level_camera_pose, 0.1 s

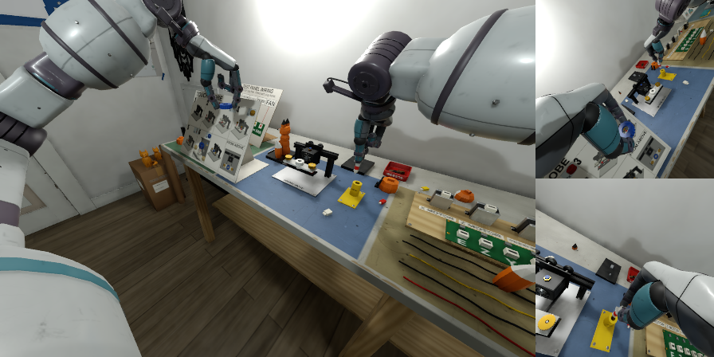R 278 232 478, 0 100 0, 75 0 66, 0, tips 21 44 153, 24 68 155, 9 54 82. L -131 107 595, 0 100 1, -93 0 -37, 20, tips 21 -30 153, 23 -84 155, 9 -56 78. Camera 379, 0 55 84, 100 0 0
R569558370500600500575500566000t500500500i500500500m500500500 L467527399500600501407500463020t500500500i500500500m500500500

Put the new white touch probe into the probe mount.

R558555374500600500575500566000t501511497i502487495m500500497 L467527399500600501407501463004t501489498i502511498
